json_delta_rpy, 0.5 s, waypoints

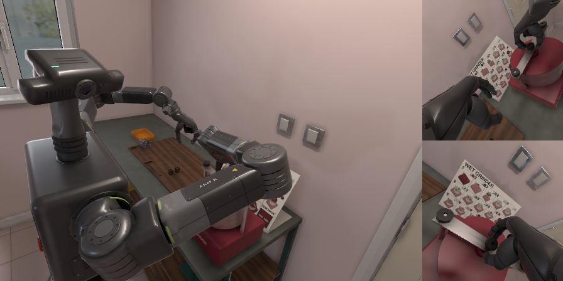R 491 11 288, -1 1 -100, 100 -2 -1, 38, tips 15 20 124, 24 73 125, 6 73 125, -10 40 66, -21 39 59. L 462 259 347, 0 0 -100, -88 48 0, 41, tips 15 -19 124, 24 -75 126, 7 -75 125, -10 -40 66, -22 -39 60. Base. Camera -61 -550 812, 58 70 -43, 79 -60 8

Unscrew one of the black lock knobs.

{"right": {"position": {"x": 0.3, "y": 0.6, "z": 0.6}, "rotation": {"roll": -0.7, "pitch": -0.2, "yaw": -63.9}, "grip": 0.31, "thumb": {"thumb_x": 0.0, "thumb_y": 4.0, "thumb_z": 0.0}, "index": {"index_x": 0.0, "index_y": -4.0, "index_z": 0.0}, "middle": {"middle_x": 0.0, "middle_y": -5.0, "middle_z": 0.0}, "ring": {"ring_x": -0.1, "ring_y": -0.1, "ring_z": -0.1}, "little": {"little_x": 0.3, "little_y": 0.0, "little_z": 0.1}}, "left": {"position": {"x": 0.0, "y": 0.4, "z": -0.4}, "rotation": {"roll": -0.1, "pitch": 0.0, "yaw": 0.0}, "thumb": {"thumb_x": 0.1, "thumb_y": 0.2, "thumb_z": 0.0}, "index": {"index_x": 0.1, "index_y": 0.6, "index_z": 0.0}, "middle": {"middle_x": 0.3, "middle_y": 0.1, "middle_z": 0.2}, "ring": {"ring_x": -0.3, "ring_y": 0.0, "ring_z": 0.6}, "little": {"little_x": 0.5, "little_y": -0.2, "little_z": 0.1}}}
